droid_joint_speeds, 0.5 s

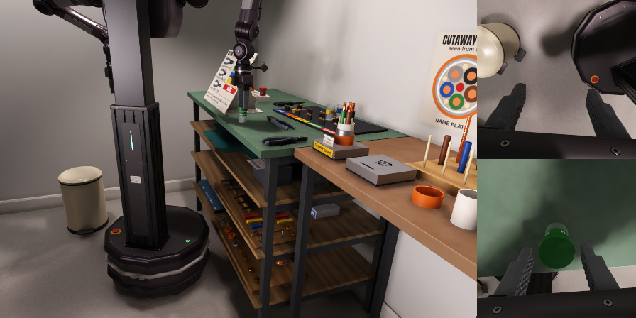R joints 30 127 -131 131 5 -9 126, -29 -432 925, 0 0 -100, -87 -50 0, 52. L joints 63 81 -107 133 -57 -32 102, 232 281 903, 0 0 -100, -50 -87 0, 66. Torso joints 852. Base. Camera -1352 -658 1187, 92 17 -35, 18 -98 2

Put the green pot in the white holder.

[0.04, -0.07, -0.04, -0.05, 0.02, -0.02, 0.02, 0.53, 0.00, 0.00, 0.00, 0.00, 0.00, 0.00, 0.00, 0.40, 0.000, 0.000, 0.000, 0.000]
